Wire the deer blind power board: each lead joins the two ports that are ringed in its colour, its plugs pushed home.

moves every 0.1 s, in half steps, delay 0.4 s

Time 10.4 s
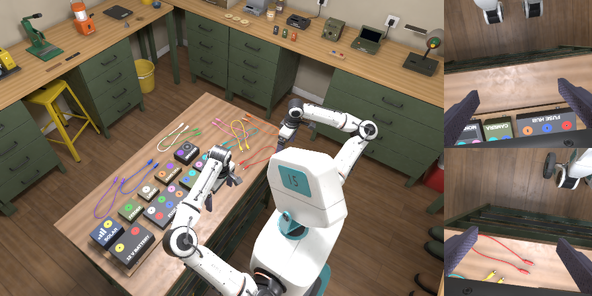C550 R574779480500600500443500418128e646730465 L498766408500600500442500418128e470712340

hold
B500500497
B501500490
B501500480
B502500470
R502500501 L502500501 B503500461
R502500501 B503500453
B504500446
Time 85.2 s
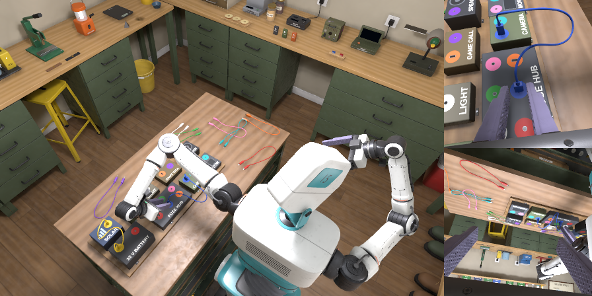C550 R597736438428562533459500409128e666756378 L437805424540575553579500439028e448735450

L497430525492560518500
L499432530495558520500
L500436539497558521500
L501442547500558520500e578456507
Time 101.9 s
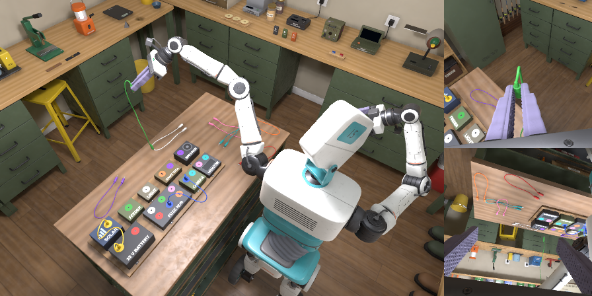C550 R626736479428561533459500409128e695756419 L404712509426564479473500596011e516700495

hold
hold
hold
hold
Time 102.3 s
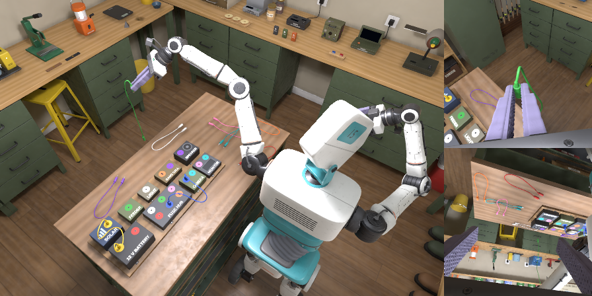C550 R626736479428562533459500409128e695756419 L404712509426564479473500596011e516700495

hold
hold
hold
hold
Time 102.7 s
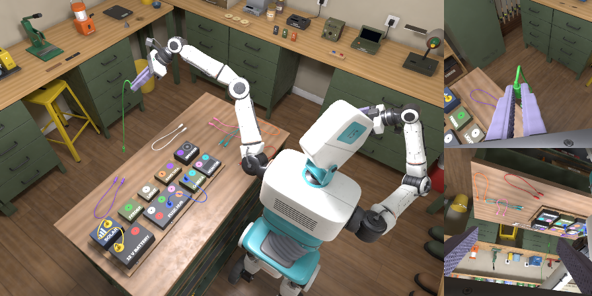C550 R626736479428562533459500409128e695756419 L404712509426564479473500596011e516700495

hold
hold
hold
hold
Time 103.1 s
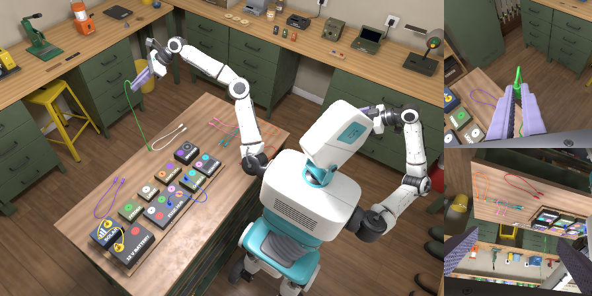C550 R626736479428561533459500409128e695756419 L404712509426564479473500596011e516700495

hold
hold
hold
hold
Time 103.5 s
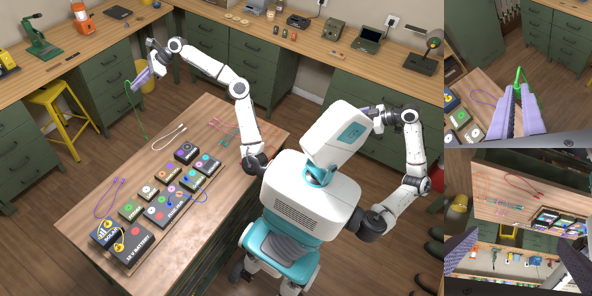C550 R626736479428562533459500409128e695756419 L404712509426564479473500596011e516700495

hold
hold
hold
hold
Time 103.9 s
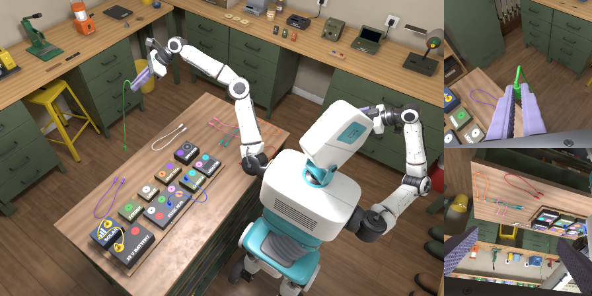C550 R626736479428562533459500409128e695756419 L404712509426564479473500596011e516700495

hold
hold
hold
hold
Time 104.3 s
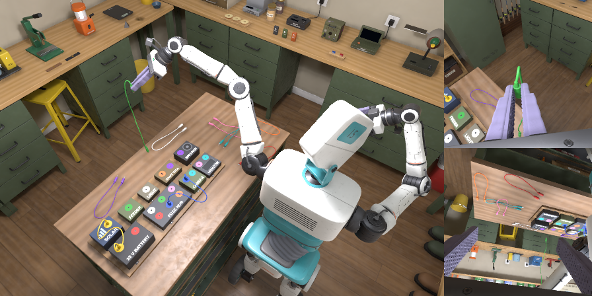C550 R626736479428561533459500409128e695756419 L404712509426564479473500596011e516700495

hold
hold
hold
hold
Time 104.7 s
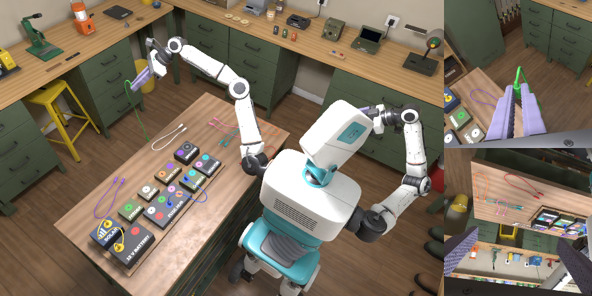C550 R626736479428562533459500409128e695756419 L404712509426564479473500596011e516700495

hold
hold
hold
hold
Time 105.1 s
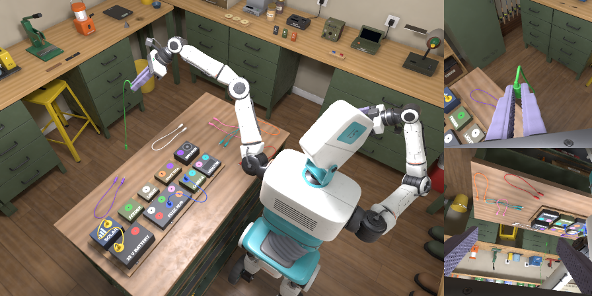C550 R626736479428562533459500409128e695756419 L404712509426564479473500596011e516700495

hold
hold
hold
hold
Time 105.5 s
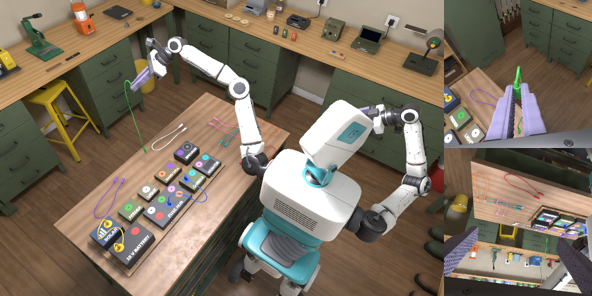C550 R626736479428561533459500409128e695756419 L404712509426564479473500596011e516700495

hold
hold
hold
hold
